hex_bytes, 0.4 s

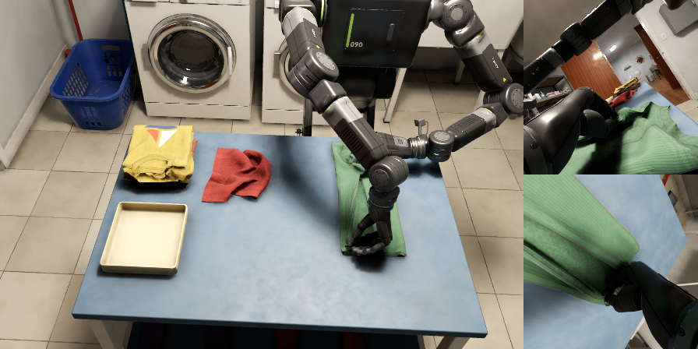R 251 1008 714, -66 73 -15, 74 61 -28, 0, tips 13 41 124, 22 49 125, 4 52 127, -12 48 121, -28 48 110. L 306 994 1018, -74 67 3, 67 74 8, 0, tips 18 -42 124, 22 -56 127, 4 -48 126, -12 -47 121, -27 -49 109. Base. Camera 1034, 1 73 69, 100 -2 0

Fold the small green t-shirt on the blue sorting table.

7F18167A16B985F839FFF7B75D09478329AE8B77ED9308577F88938097F98B98008067C77A57237E5807FFF7B3A2D9538226688AF7EF6BE8687F87448107EA73A808800800800
